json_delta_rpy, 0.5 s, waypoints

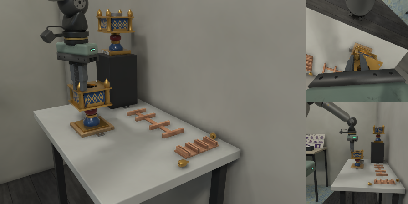R 480 133 155, 0 0 -100, -43 90 0, 16. Base. Camera 230 -583 357, 55 77 -32, 82 -57 1

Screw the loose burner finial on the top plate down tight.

{"arm": {"position": {"x": -0.1, "y": 0.2, "z": 0.0}, "rotation": {"roll": 0.0, "pitch": 0.0, "yaw": 2.2}, "grip": 0.28}, "base": {"forward": -0.2, "left": 0.0, "turn_left": 0.0}}
